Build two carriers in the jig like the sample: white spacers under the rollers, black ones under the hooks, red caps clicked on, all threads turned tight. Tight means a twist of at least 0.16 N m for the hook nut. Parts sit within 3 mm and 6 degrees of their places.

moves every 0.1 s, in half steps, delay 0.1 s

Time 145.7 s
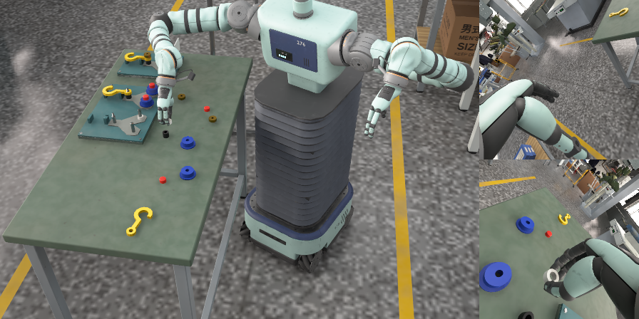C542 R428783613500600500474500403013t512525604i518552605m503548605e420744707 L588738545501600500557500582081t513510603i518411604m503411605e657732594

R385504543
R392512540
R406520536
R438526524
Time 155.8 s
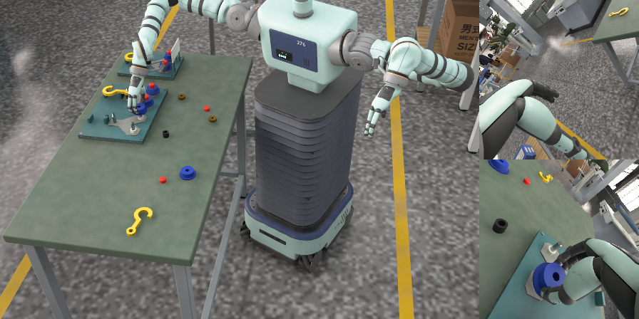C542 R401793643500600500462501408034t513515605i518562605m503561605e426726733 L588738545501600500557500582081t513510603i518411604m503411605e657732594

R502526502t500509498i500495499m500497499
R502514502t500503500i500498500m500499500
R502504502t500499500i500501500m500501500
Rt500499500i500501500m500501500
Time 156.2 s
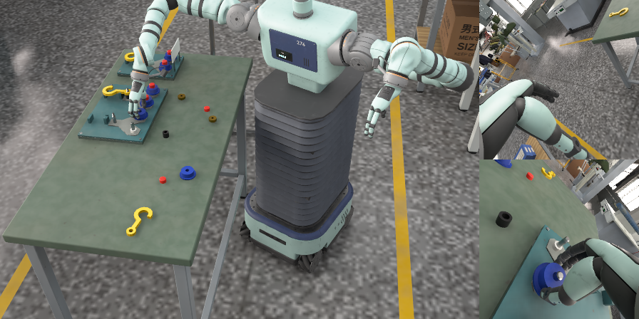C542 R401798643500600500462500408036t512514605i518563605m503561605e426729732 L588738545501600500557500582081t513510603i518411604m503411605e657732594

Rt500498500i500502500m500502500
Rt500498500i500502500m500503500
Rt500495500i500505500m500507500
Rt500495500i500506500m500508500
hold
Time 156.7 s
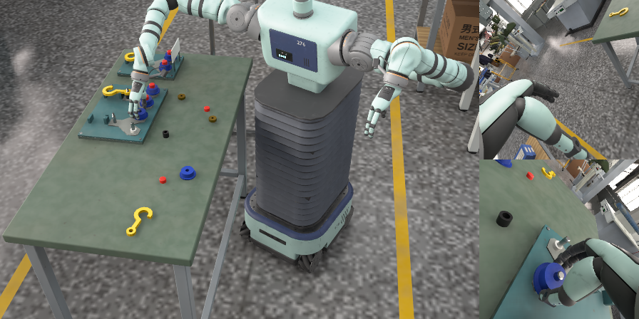C542 R401798643500600500462500408042t512511605i518566605m503566605e426729732 L588738545501600500557500582081t513510603i518411604m503411605e657732594

hold
R502478500i499501500
R503456496
R515438482
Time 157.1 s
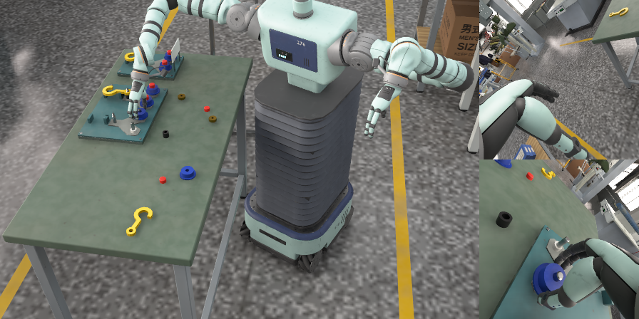C542 R401797643500600500462500408051t512507605i518570605m503571605e426728732 L588738545501600500557500582081t513510603i518411604m503411605e657732594

R532432460t500499500i500502500m501501500
R550450432
R565474410m500501500
R568488398
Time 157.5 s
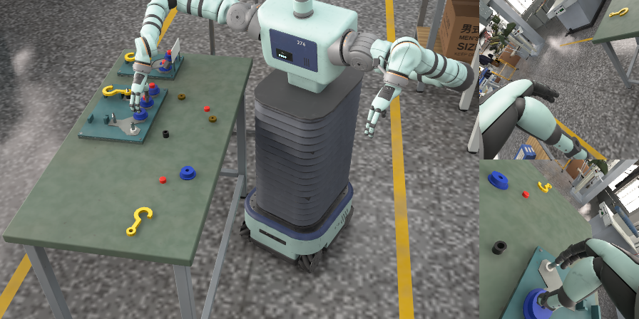C542 R407785634500600500461501408053t512507605i518572605m504572605e424729728 L588738545501600500557500582081t513510603i518411604m503411605e657732594

R571494397
R572496399
R572496401
R570496403
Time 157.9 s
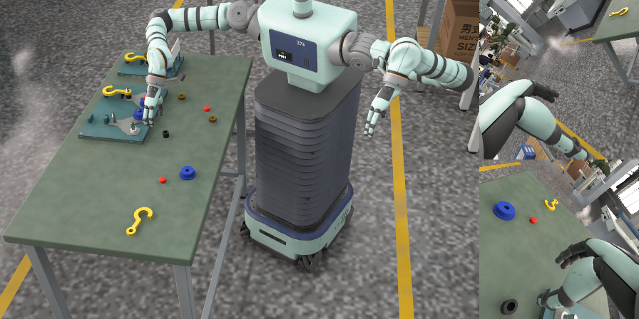C542 R422784611500600501461501408053t512506605i518572605m503572605e419743706 L588738545501600500557499582081t513510603i518411604m503411605e657732594

R572498401
R572504401
R568510402
R560524413
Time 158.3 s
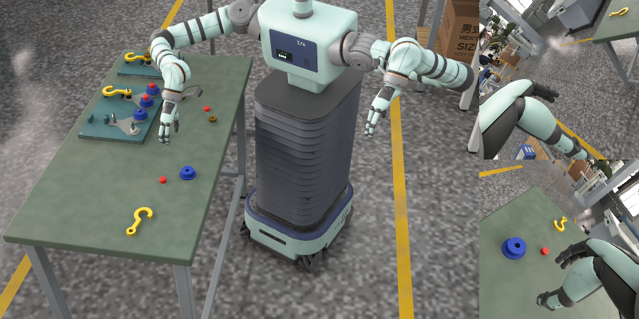C542 R438784589500600501461501408053t512506605i518572605m503572605e423749680 L588738545501600500557500582081t513510603i518411604m503411605e657732594

R550536430
R532540460
R512536486
R500522500
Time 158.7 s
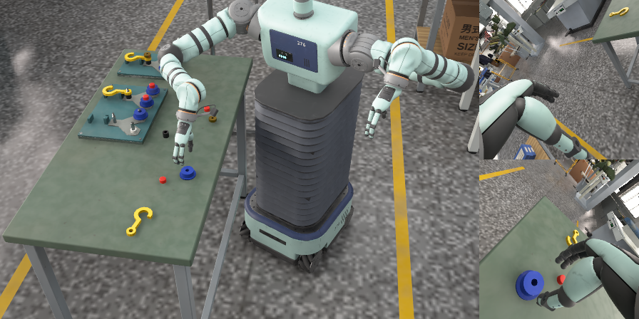C542 R449791573500600501461501408053t512506605i518572605m503572605e432754664 L588738544501600500557499582081t513510603i518411604m503411605e657732594

hold
R499498504498500500500
hold
R500500502
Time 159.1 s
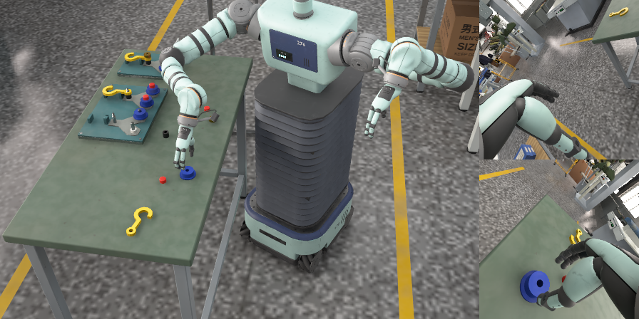C542 R450794572500600500462500408053t512506605i518572605m503572605e432756664 L588738545501600500557500582081t513510603i518411604m503411605e657732594

R497512504
R497524504
R497534504
R497538504t500502500i500497500m500497500
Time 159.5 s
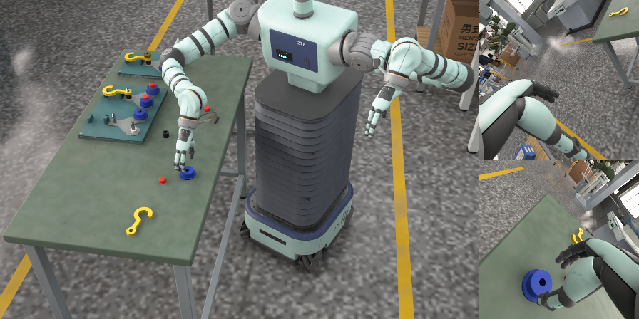C542 R449797572500600500461500408053t512506605i518572605m503572605e433758664 L588738545501600500557500582081t513510603i518411604m503411605e657732594

R500532502t500505500i500495500m500495500
R500524502m500495500
R499512504t500504500i500495500m500495500
R499502504t500504500i500495500m500495500
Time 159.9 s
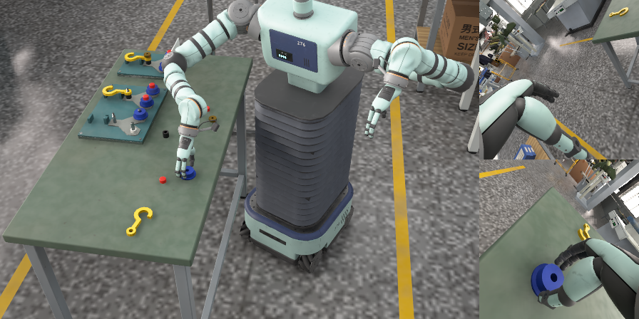C542 R449805572500600500462500408046t512510605i518568605m503568605e434762665 L588738545501600500557500582081t513510603i518411604m503411605e657732594

Rt500504500i500495500m500495500
Rt500504500i500495500m500495500
Rt500499500i500499500m500495500
Rm500495500
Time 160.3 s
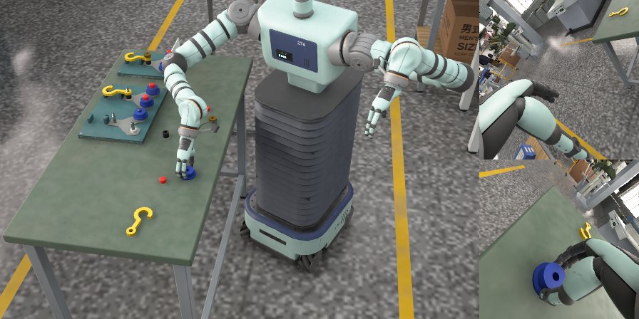C542 R449806572500600500462500408037t512513605i518564606m503562605e434762665 L588738545501600500557500582081t513510603i518411604m503411605e657732594

Rt500503499i500498499m500499499
Rt501510499i500495499
Rt501509499
Rm500498499
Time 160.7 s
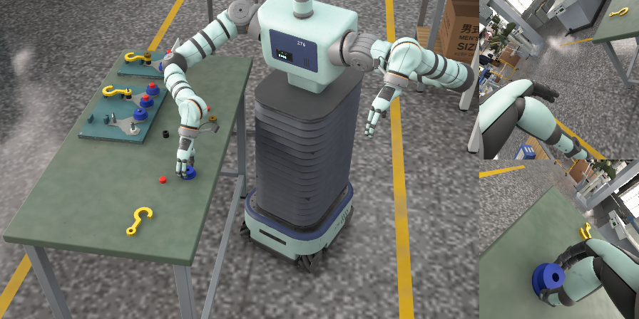C542 R449806572500600500462500408036t513513604i518562605m503561605e434762665 L588738545501600500557500582081t513510603i518411604m503411605e657732594

Rt500507499i500495499
R497496504t500508499i500494499m500497499
hold
hold
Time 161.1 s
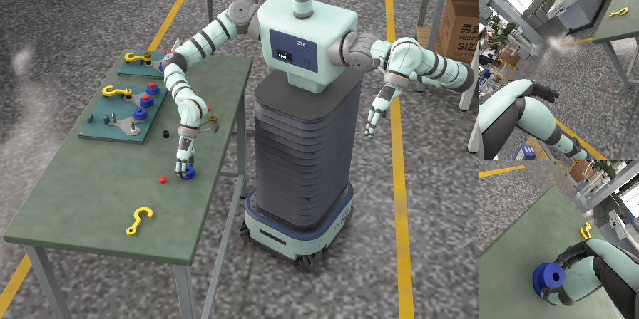C542 R449805572500600500461500408035t513514604i518562605m503561605e434762665 L588738545501600500557500582081t513510603i518411604m503411605e657732594

Rt501509499
hold
R500486502i499494499
R500466502m501497500
R495440507t501510499
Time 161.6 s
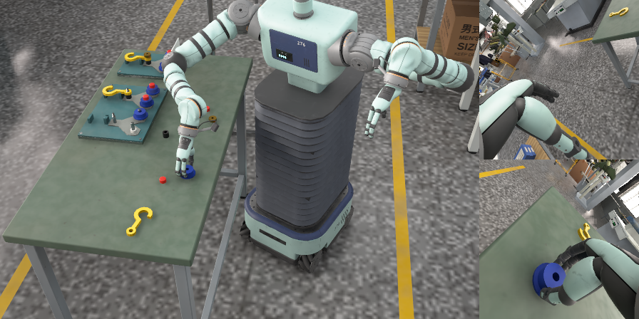C542 R449804572500600500462500408035t513514604i518562605m503561605e434762665 L588738545501600500557500582081t513510603i518411604m503411605e657732594

R488412516i500493499
R467410536m500496499e468448526
R439430562t500511498i500492499
R420458582
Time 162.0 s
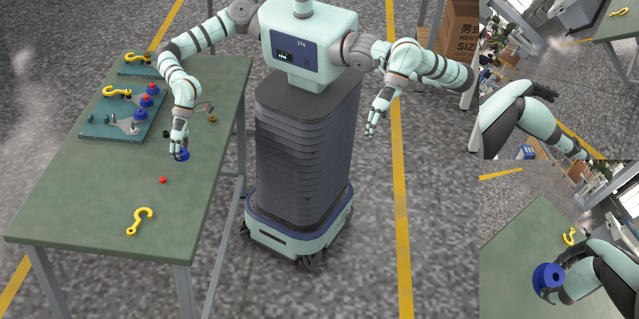C542 R443787578500600500461500408035t513514605i518562605m504561605e429753668 L588738544501600500557500582081t513510603i518411604m503411605e657732594

R411480591
R409492592t501511498
R409496592
R409498590
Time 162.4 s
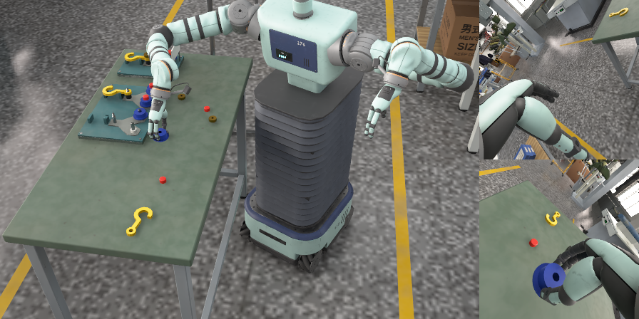C542 R424783597500600499462499408034t512514604i518562605m503561605e421748689 L588738545501600500557500582081t513510603i518411604m503411605e657732594

R409500590
R413504587
R420510580
R439518562
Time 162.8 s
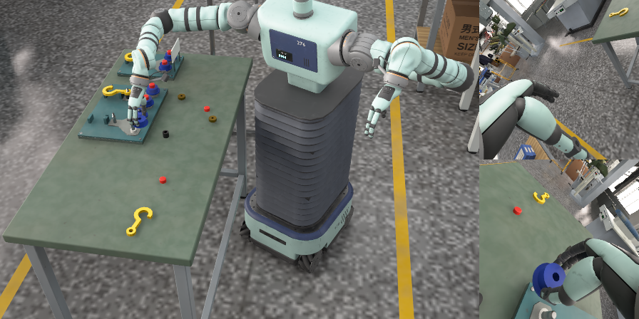C542 R405784616500600499462500408034t512514604i518562605m503561605e420742710 L588738545501600500557500582081t513510603i518411604m503411605e657732594

R462522539
R481518520
R495508507
hold
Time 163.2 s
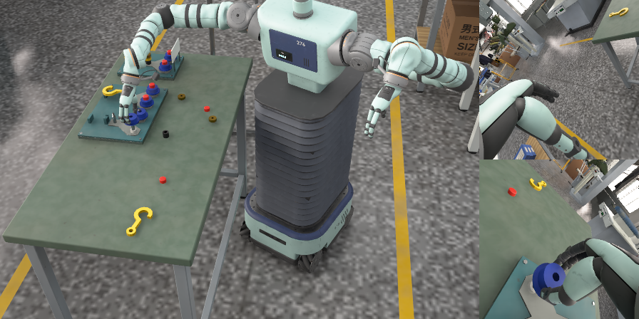C542 R397789624501600500462500408034t512514604i518562605m503561605e421741717 L588738545501600500557500582081t513510603i518411604m503411605e657732594

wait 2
R502496502
hold
R504496501
hold
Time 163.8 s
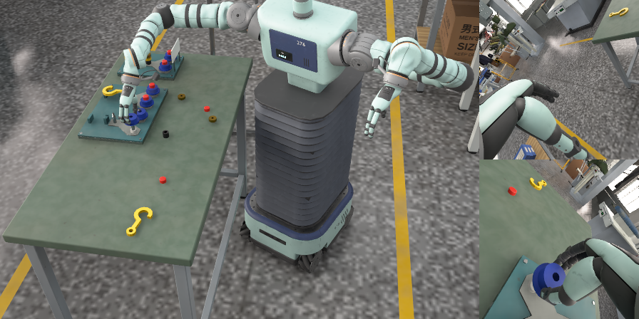C542 R397789624500600500462500408034t512514604i518562605m503561605e421741718 L588738545501600500557500582081t513510603i518411604m503411605e657732594

hold
hold
R500504502
R500514502
R500520502
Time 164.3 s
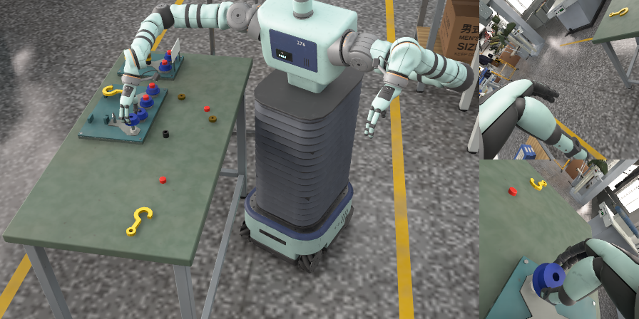C542 R397790623500600500462500408034t512514604i518562605m503561605e421741717 L588738545501600500557500582081t513510603i518411604m503411605e657732594

R502524502
R502526502
R502526502t502508499i499495499m500497499
R502518502t501503500i500498500m500499500
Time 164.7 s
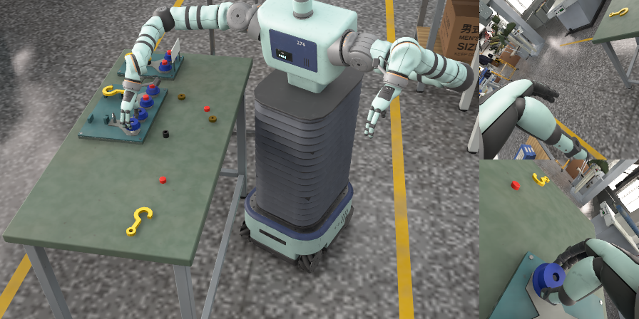C542 R397795624500600500462500408034t512514604i518562605m503561605e421744717 L588738545501600500557500582081t513510603i518411604m503411605e657732594

Rt500499500i500501500m500501500
R502498502t499499500i500501500m500502500
Rt499498500i500502500m500502500
Rt500498500i500502500m500503500
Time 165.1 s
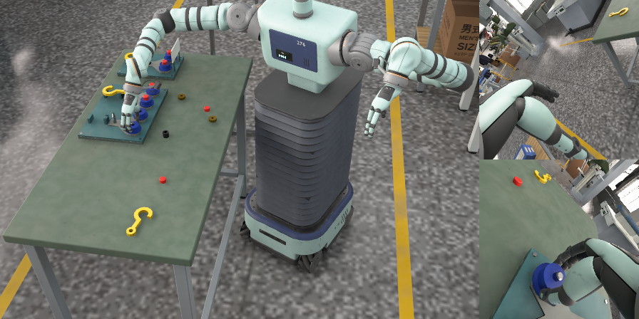C542 R397798624500600500462500408038t513513605i518563605m503562605e421745717 L588738545501600500557500582081t513510603i518411604m503411605e657732594

Rt500495500i500506500m500507500
Ri500507500m500508500
hold
hold
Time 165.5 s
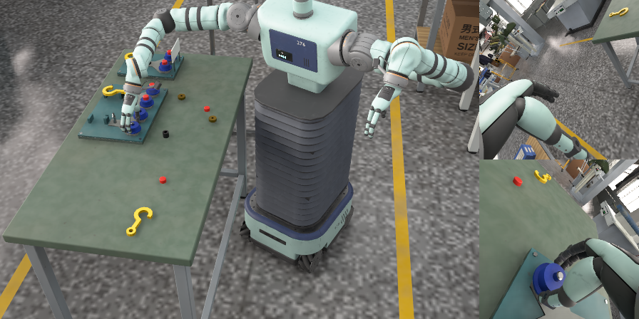C542 R397798624500600500462500408049t512508605i518570605m503570605e421745717 L588738545501600500557500582081t513510603i518411604m503411605e657732594

R500478502
R504458501
R522440501
R546430500t500503500i500497500m500497500
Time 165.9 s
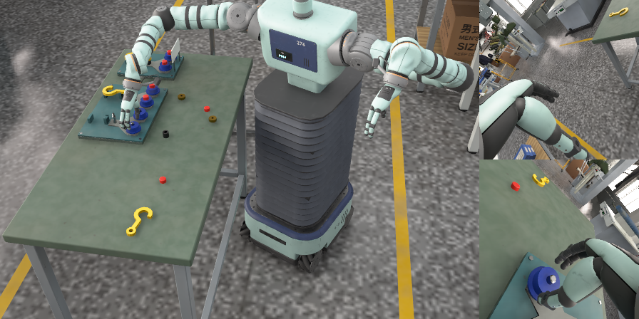C542 R398792624500600500462500408051t512507605i518571605m503571605e421743717 L588738545501600500557500582081t513510603i518411604m503411605e657732594

R581448499t500506500i500495500m500495500
R605482498m500495500
R601516500t500505500i500495500m500495500
R581540501t500504500i500496500m500495500
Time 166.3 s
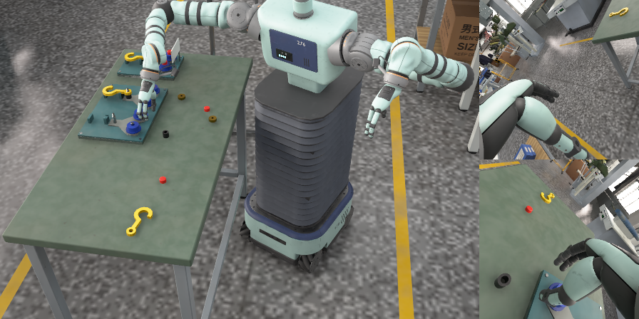C542 R416785623499600500461499408042t512512605i518566605m503567605e421737719 L588738545501600500557500582081t513510603i518411604m503411605e657732594

R548544501m500499500
R518536500t501507499i499495499m500497499
R506520503t500501500i500499500m500499500
R502504502
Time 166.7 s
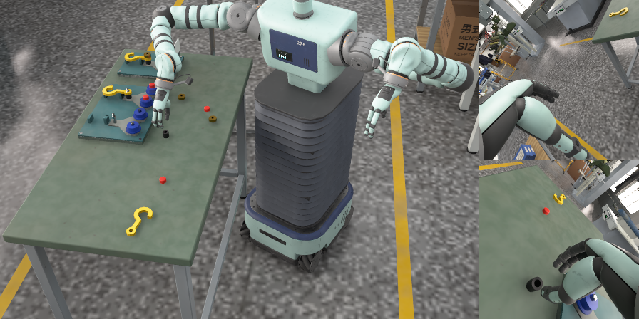C542 R425794623500600500461500408032t513518604i518561605m503563605e421743718 L588738545501600500557499582081t513510603i518411604m503411605e657732594

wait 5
R500498502
hold
hold
R500510502
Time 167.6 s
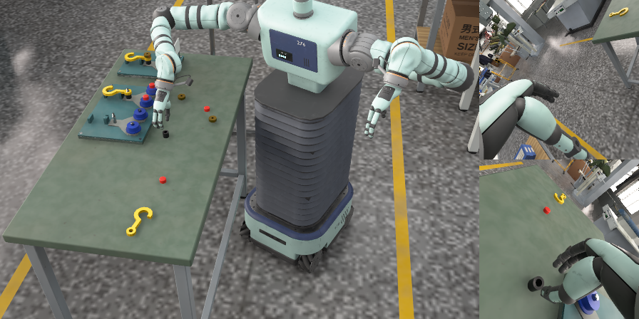C542 R425794623500600500461500408034t513516605i518562605m503563605e421743718 L588738545501600500557500582081t513510603i518411604m503411605e657732594

R500526502
R502536502
R500538502t500503500i500497500m500497500
R500534502t500505500i500495500m500495500
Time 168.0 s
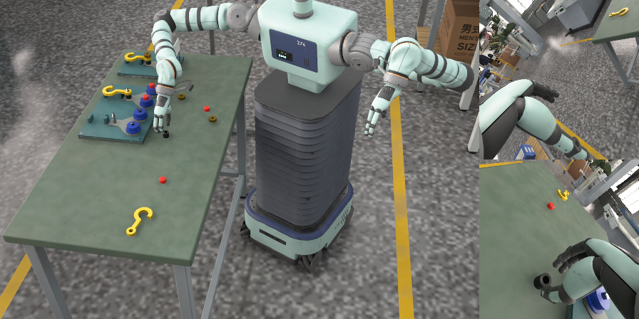C542 R425801623500600500461500408033t513516605i518562605m503562605e421747717 L588738545501600500557500582081t513510603i518411604m503411605e657732594

R502524502i500495500m500495500
R502512502t500505500i500494500m500495500
Rt500505500i500494500m500495500
Rt500505500i500494500m500495500
